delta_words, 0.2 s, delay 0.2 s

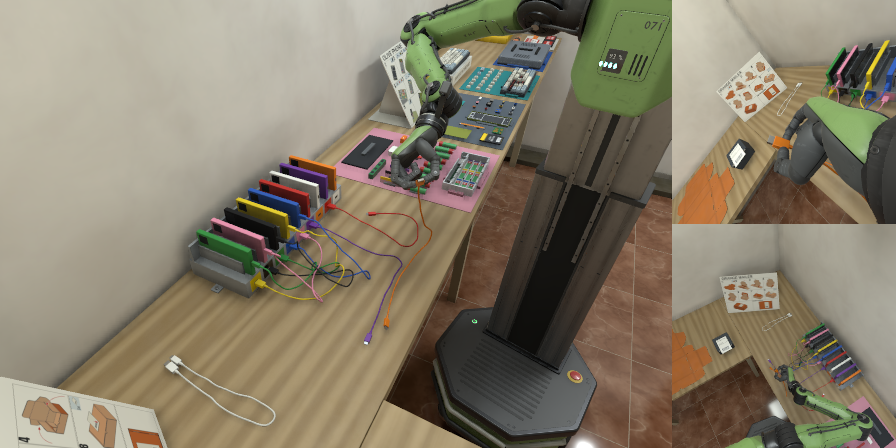R 156 483 706, 20 44 -88, -95 29 -7, 4, tips 17 33 106, 19 59 109, 7 45 62, -10 44 55. Base. Camera 789, -2 63 78, 100 2 0

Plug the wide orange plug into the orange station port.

R right 5 down 46 away 33 tipaway 1 cw 14 tipright 10 close 4t501508496i501491495m500500500r500500500 B500500500
